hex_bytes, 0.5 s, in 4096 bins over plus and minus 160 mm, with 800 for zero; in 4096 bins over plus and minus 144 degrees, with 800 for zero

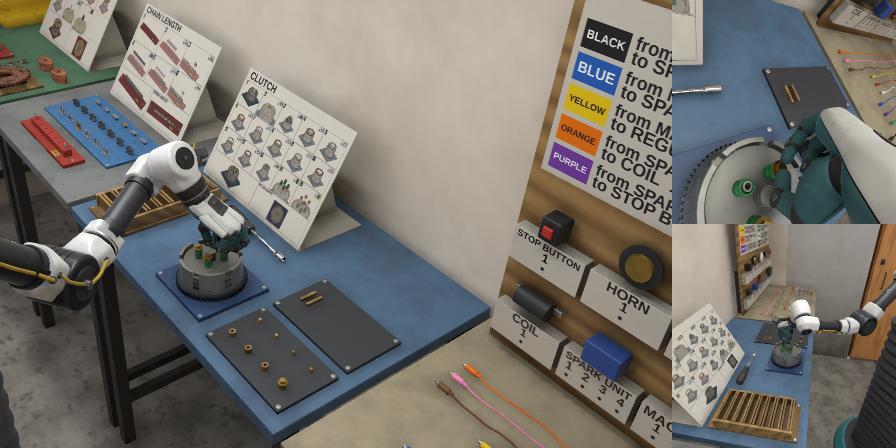R -168 900 1187, -7 100 1, 97 7 -22, 0, tips 17 36 106, 19 57 108, 6 45 63, -10 42 56, -22 41 51. Base. Camera 1852, 4 57 82, 100 -7 0

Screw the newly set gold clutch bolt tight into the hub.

82081C8018067C44C3F2C7FE7D27FE7FD8477FF80080080E8017F4804800800800800800800
